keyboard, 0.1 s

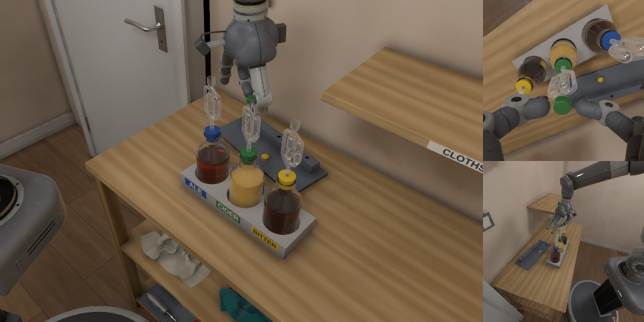R 36 438 665, 6 100 2, -27 0 96, 29, tips 0 -28 157, 30 105 172, 0 25 160, -30 106 171. Base. Camera 754, 2 67 74, 100 -3 0

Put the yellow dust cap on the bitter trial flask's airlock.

> z2 index 0 5 -4
